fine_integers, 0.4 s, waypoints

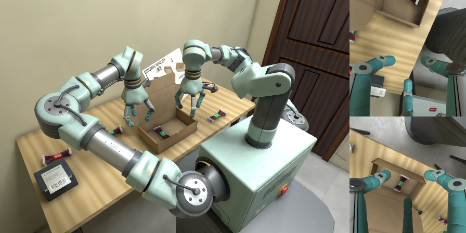R 371 -58 260, 0 0 -100, 0 100 0, 69, tips 0 -43 146, 37 21 147, -37 21 147. L 443 153 257, 0 -1 -100, -59 -81 1, 54, tips 0 35 146, 30 -17 147, -31 -17 147. Base. Camera -161 414 773, 63 -47 -62, -59 -81 1
37118,-5786,26002,-8,31402,-24,6933,0,-4290,14631,3674,2147,14662,-3673,2147,14663,44289,15266,25718,29808,-9738,-1,5427,0,3537,14645,2999,-1712,14665,-3097,-1738,14669,0,0,0

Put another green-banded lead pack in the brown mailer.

37538,-6338,25803,5,31442,65,7045,0,-4281,14630,3750,2199,14658,-3750,2199,14658,44700,14694,25600,29845,-9746,-84,5414,0,3486,14666,3022,-1738,14673,-3071,-1734,14667,4150,-7112,1544
